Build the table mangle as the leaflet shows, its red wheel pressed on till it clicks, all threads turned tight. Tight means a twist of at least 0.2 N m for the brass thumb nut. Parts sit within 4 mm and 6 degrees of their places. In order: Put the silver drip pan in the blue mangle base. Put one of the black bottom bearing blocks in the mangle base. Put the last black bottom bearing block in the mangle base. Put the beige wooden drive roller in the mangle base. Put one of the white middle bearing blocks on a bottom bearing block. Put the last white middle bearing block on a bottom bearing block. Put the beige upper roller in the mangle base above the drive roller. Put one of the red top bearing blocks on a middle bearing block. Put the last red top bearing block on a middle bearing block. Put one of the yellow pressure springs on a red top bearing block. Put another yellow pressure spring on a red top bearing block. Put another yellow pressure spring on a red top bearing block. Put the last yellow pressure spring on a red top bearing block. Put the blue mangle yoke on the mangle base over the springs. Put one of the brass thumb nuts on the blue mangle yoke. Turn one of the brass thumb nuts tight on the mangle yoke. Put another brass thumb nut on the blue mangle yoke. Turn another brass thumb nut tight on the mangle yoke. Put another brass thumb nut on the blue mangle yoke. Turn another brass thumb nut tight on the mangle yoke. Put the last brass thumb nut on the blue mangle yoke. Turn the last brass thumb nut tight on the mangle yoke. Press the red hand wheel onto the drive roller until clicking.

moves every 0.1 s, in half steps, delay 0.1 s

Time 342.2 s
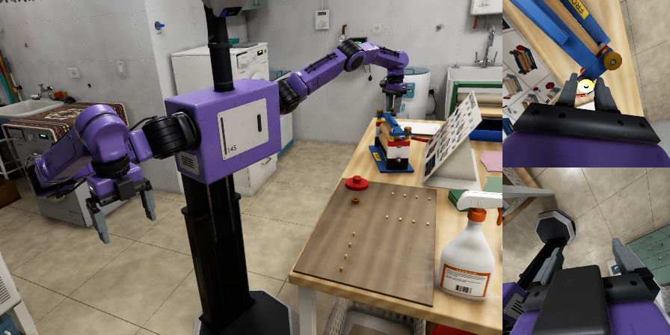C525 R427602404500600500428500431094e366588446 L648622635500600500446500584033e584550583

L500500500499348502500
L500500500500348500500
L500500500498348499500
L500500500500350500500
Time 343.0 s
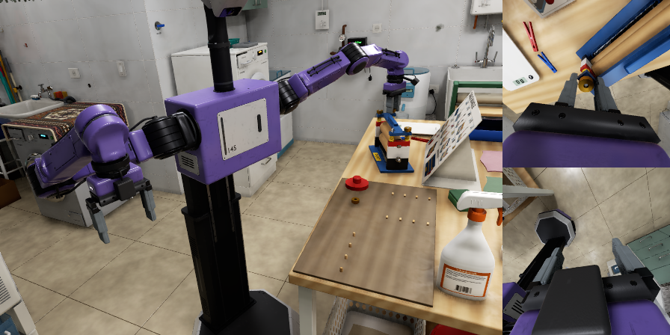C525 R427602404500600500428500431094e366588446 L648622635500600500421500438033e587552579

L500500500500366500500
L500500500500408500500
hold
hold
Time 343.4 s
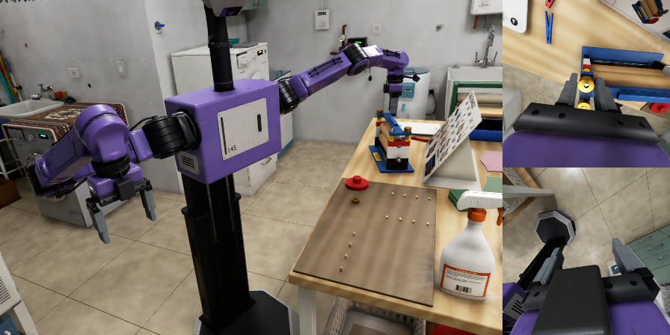C525 R427602404500600500428500431094e366588446 L648622635500600500484500401033e587553578

hold
hold
L500500500500500500483
hold
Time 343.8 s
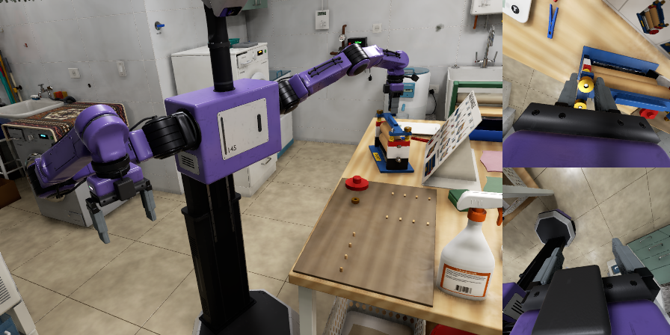C525 R427602404500600500428500431094e366588446 L648622635500600500491500400033e587553578

hold
hold
L500498500500502500500
L500498500500538500500e501502498
L500500500500582500500
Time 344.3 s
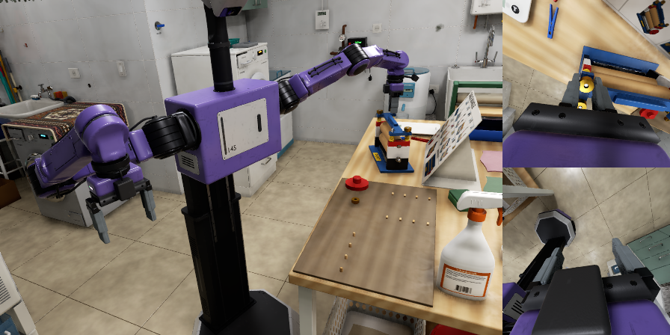C525 R427602404500600500428500431094e366588446 L648622635500600500491500400026e587553578

L500500500500622500500
L500500500500642500500
L500500500500650500500e494494506
L500498500500652500500
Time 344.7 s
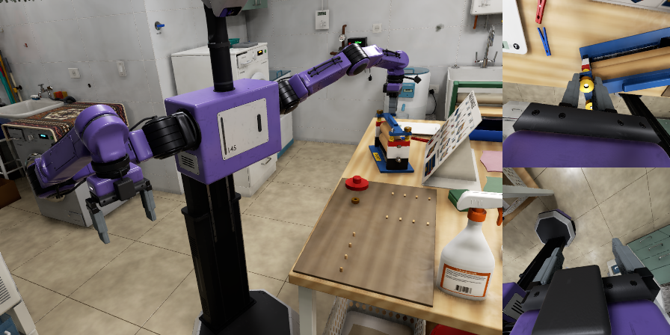C525 R427602404500600500428500431094e366588446 L648622635500600500442500419026e587553579

L500498500500654500500
L500498500500654500500e494494506
L500498500501654498500
L500498500501654498500
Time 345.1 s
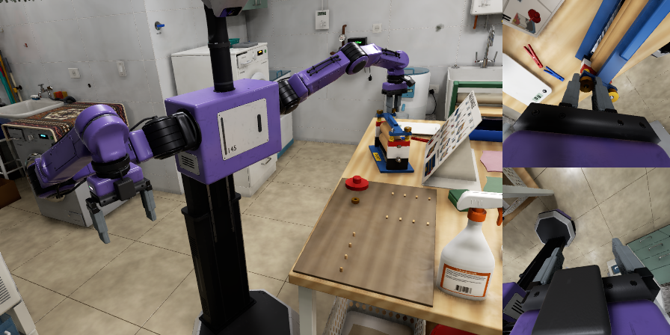C525 R427602404500600500428500431094e366588446 L648622635500600500401500488026e586551580

L500498500501652498500
L500498500501652498500
L500498500500652500500e494494510
L500498500500654500500
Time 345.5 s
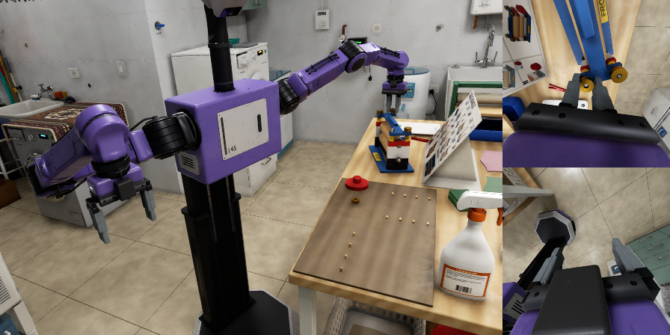C525 R427602404500600500428500431094e366588446 L648622635500600500425500566026e585550582

L500498500500654500500
L500498500500654500500
L500498500500654500500
L500498500501654498500e490490513
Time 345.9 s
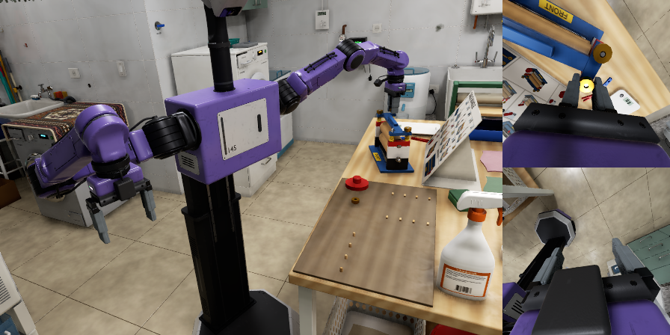C525 R427602404500600500428500431094e366588446 L648622635500600500499500600026e584549584

L500498500501652498500
L500498500501652498500
L500498500500652500500
L500498500501654498500
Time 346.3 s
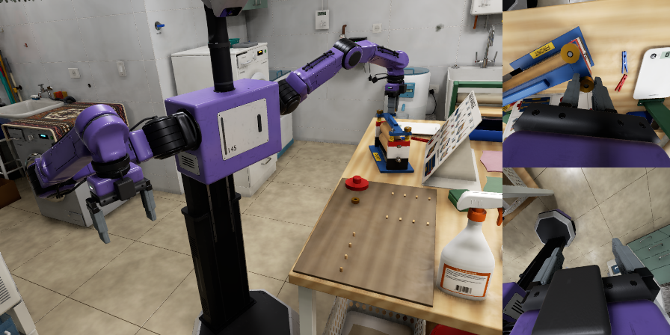C525 R427602404500600500428500431094e366588446 L648622635500600500574500568026e582548586

L500498500501654498500e490494517
L500498500501654498500
L500498500501652498500
L500498500501652498500
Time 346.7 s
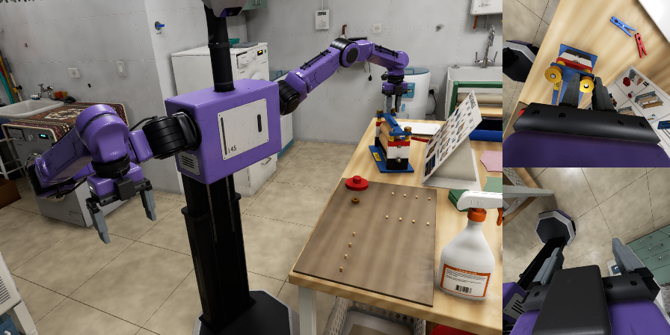C525 R427602404500600500428500431094e366588446 L648623635500600500600500490026e580547589

L500498500501652498500
L500498500500650500500
L500498500500616500500
L500498500498570499500
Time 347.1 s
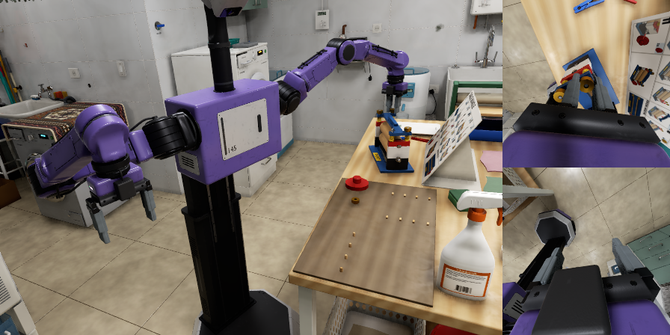C525 R427602404500600500428500431094e366588446 L648623635500600500560500420026e578546593

hold
hold
hold
hold
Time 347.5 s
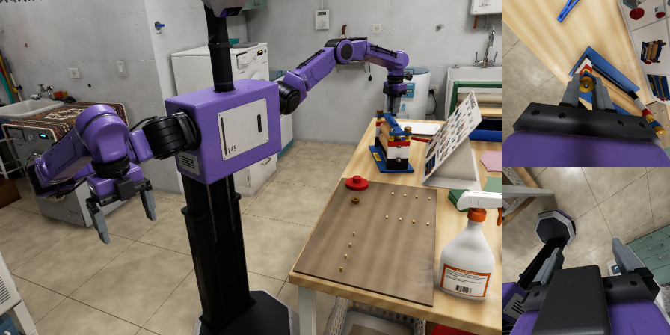C525 R427602404500600500428500431094e366588446 L648623635500600500533500406026e577546595

L500498500500502500510
L500498500500500500507
hold
hold
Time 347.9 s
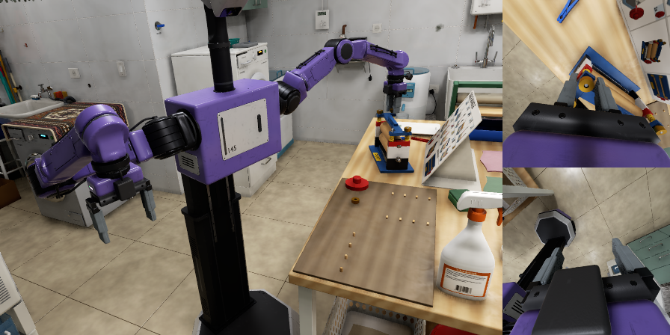C525 R427602404500600500428500431094e366588446 L648622635500600500533500406033e577546595

L498500499498484499500
L500500500498440499500
L500500500500396500500e513498477
L500500500500366500500
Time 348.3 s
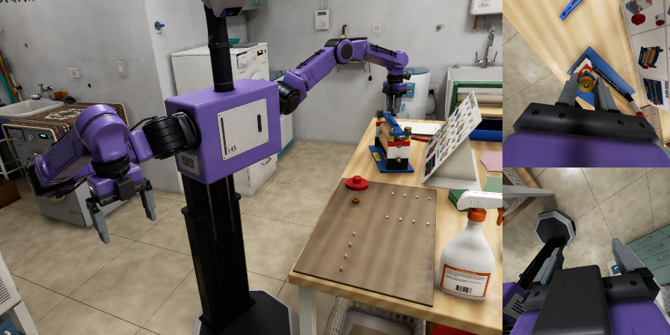C525 R427602404500600500428500431094e366588446 L648622635501600499547499412033e577546595

L500500500500354500500
L500500500500350500500
L500500500499348502500
L500500500499346502500
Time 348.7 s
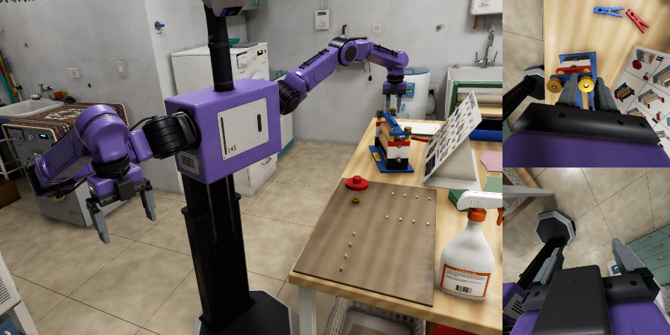C525 R427602404500600500428500431094e366588446 L648622635501600500596499472033e579546591

L500500500499346502500e514510476
L500500500500348500500
L500498500500348500500
L500498500500348500500
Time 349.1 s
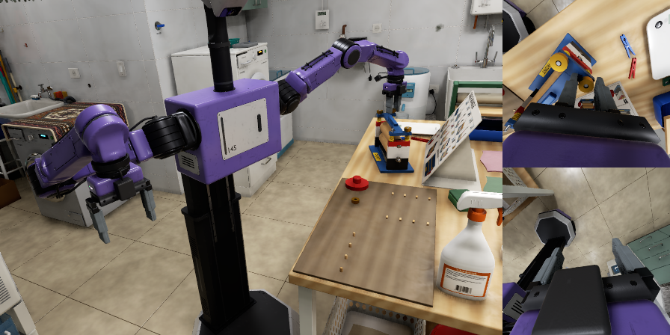C525 R427602404500600500428500431094e366588446 L648622635500600500585500552033e582547587

L498500499498348499500
L498500499498348499500
L500500500498348499500e511510481
L500500500499346502500
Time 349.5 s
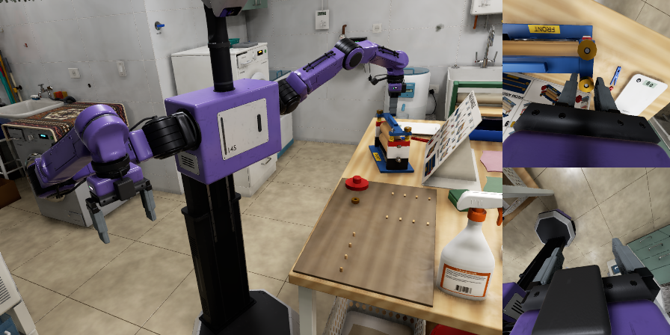C525 R427602404500600500428500431094e366588446 L648622635501600500518500598033e583548585

L500500500499346502500
L500500500499346502500
L500500500500348500500
L500500500500348500500
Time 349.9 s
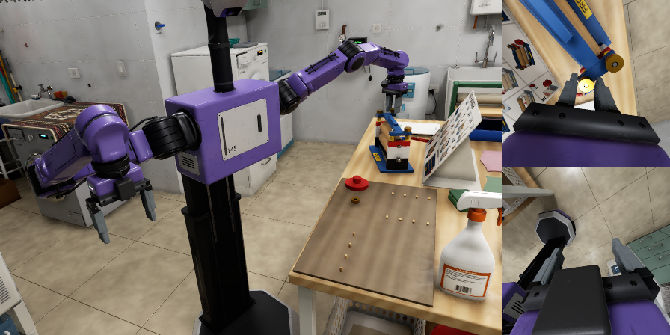C525 R427602404500600500428500431094e366588446 L648622635500600500439500579033e585550582

L500498500498348499500
L500500500498346499500e509510489
L500498500500346500500
L500500500500348500500
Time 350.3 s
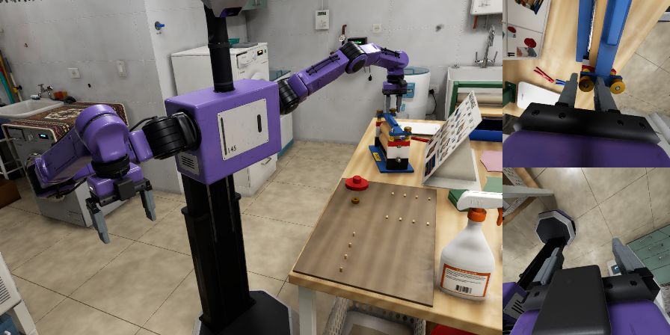C525 R427602404500600500428500431094e366588446 L648622635501600500400501508033e585551581

L500500500500348500500
L500500500500348500500
L500498500498346499500e507508492
L500498500498346499500
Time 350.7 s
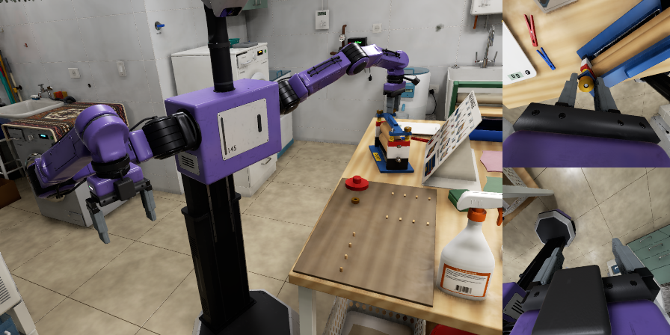C525 R427602404500600500428500431094e366588446 L648622635500600500427500431033e586552579

L500500500500364500500
L500500500500408500500
L500500500500452500500
hold
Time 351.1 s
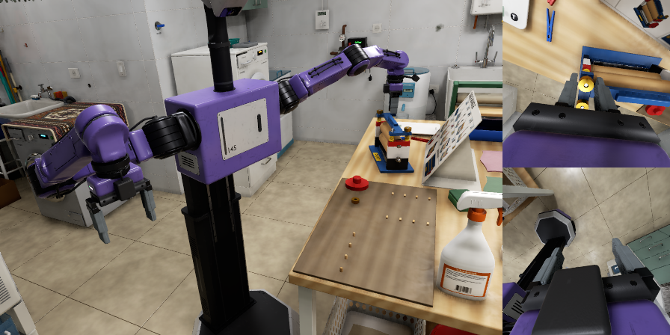C525 R427602404500600500428500431094e366588446 L648622635500600500487500401033e587553578

hold
hold
L500500500500500500483
hold
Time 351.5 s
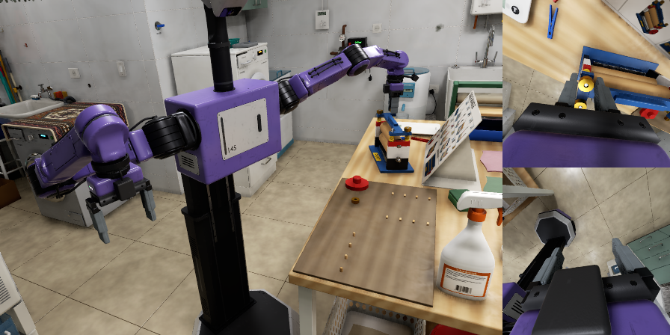C525 R427602404500600500428500431094e366588446 L648622635501600500491500400033e587553578

hold
hold
L500500500500504500500
L500500500500538500500
L500500500500584500500
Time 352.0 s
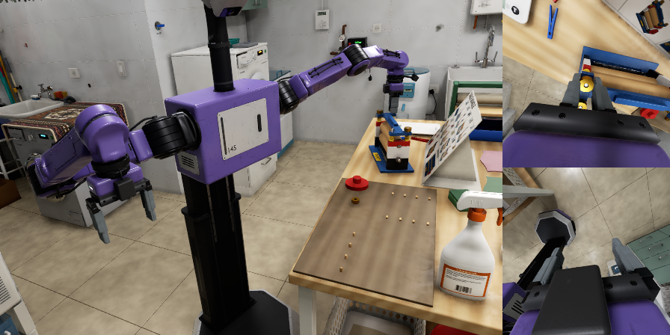C525 R427602404500600500428500431094e366588446 L648622635501600500490500401025e587553578

L500500500500622500500e498498503
L500500500500642500500
L500500500500650500500
L500500500500652500500
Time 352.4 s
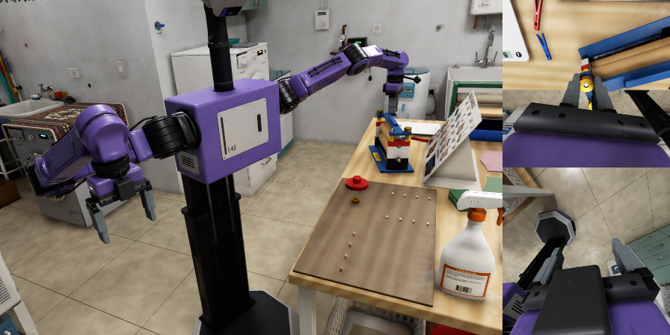C525 R427602404500600500428500431094e366588446 L648622635500600500433500426025e587553579

L500500500501654498500
L500500500501652498500e495494504
L500500500501652498500
L500500500500652500500
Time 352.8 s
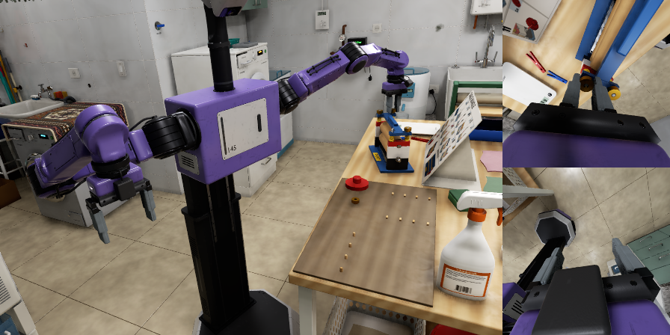C525 R427602404500600500428500431094e366588446 L648622635500600500400500500025e586551580

L500500500500654500500
L500500500500654500500
L500500500501654498500e494490506
L500500500501654498500
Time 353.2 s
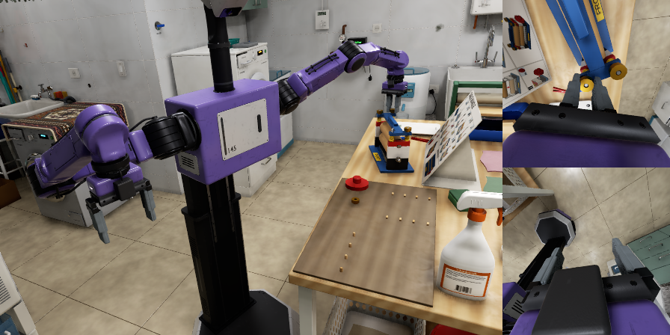C525 R427602404500600500428500431094e366588446 L648622635500600500433500574025e585550582

L500500500501654498500
L500500500500654500500
L500500500500652500500
L500500500500652500500
